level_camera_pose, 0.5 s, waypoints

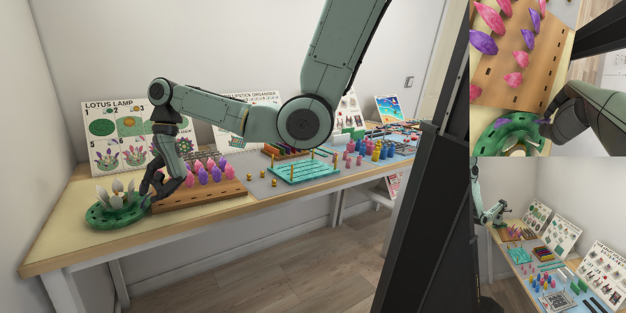R -232 295 511, -67 72 -21, 75 63 -21, 4, tips 19 39 148, 21 73 150, 8 52 83, -14 49 76. Base. Camera 357, -1 36 93, 100 2 0
R442574378433572479575563479004t500500500i500500500m500500500r500500500 B500500500

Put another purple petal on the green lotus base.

R443567387437572470575566499004i500499500m499500506r500500504
